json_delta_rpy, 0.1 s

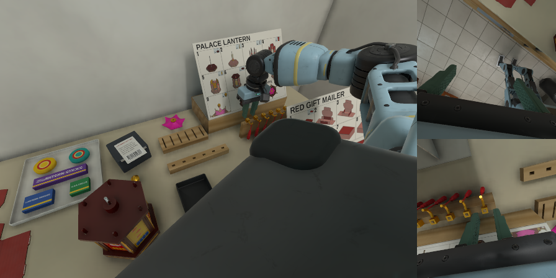R 437 -597 913, 4 0 -100, 34 94 1, 27. L 279 403 1147, 0 0 -100, 0 -100 0, 110. Base. Head -45 46. Camera 125 -57 1394, 49 -49 -72, -71 -71 0

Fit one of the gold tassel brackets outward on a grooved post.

{"right": {"position": {"x": 0.4, "y": -0.9, "z": -5.8}, "rotation": {"roll": 0.0, "pitch": 0.0, "yaw": 0.2}}}
